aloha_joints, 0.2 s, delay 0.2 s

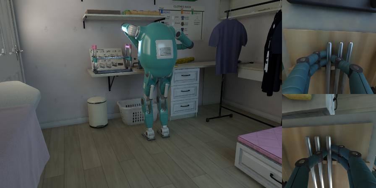R joints 33 65 -46 130 -130 85 64, 332 -257 780, 15 -1 -99, -99 -1 -15, 6, tips 0 -12 145, 12 11 146, -12 11 147. L joints 113 27 -129 121 -118 41 127, 329 70 780, 14 -1 -99, 99 0 14, 5, tips 0 11 145, 12 -11 146, -12 -11 146. Torso joints 476. Base. Camera -1999 881 1067, 92 -32 -24, -34 -94 -2
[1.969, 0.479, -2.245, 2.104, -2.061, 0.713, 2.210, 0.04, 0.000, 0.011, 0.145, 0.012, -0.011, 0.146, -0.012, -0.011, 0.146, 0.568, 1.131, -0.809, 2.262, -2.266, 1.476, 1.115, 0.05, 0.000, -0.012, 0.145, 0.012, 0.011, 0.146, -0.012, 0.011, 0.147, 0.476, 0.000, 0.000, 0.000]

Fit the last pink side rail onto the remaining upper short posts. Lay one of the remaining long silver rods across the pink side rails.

[1.986, 0.489, -2.240, 2.118, -2.045, 0.713, 2.201, 0.00, 0.000, -0.014, 0.130, 0.012, 0.008, 0.137, -0.012, 0.009, 0.137, 0.575, 1.139, -0.798, 2.275, -2.249, 1.488, 1.120, 0.00, 0.000, 0.014, 0.130, 0.012, -0.009, 0.136, -0.012, -0.010, 0.136, 0.476, 0.000, 0.000, 0.000]
